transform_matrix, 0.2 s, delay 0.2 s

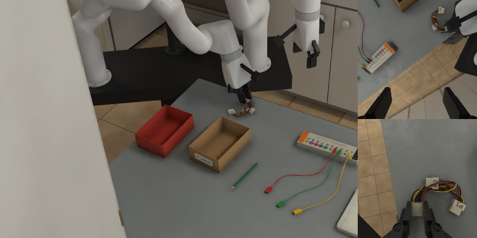R 368 255 30, 27 24 -93, 67 -74 0, 22. L 461 444 241, 1 -1 -100, -96 -28 -1, 89. Camera 1991 120 1318, -76 -5 -65, 1 100 -10
right matrix: 0.695 0.668 0.267 0.368 0.624 -0.745 0.236 0.255 0.356 0.002 -0.934 0.030; gripper: 0.022
left matrix: 0.277 -0.961 0.014 0.461 -0.961 -0.277 -0.008 0.444 0.011 -0.011 -1.000 0.241; gripper: 0.089

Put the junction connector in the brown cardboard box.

right matrix: 0.695 0.667 0.267 0.380 0.624 -0.745 0.237 0.250 0.357 0.002 -0.934 0.092; gripper: 0.013
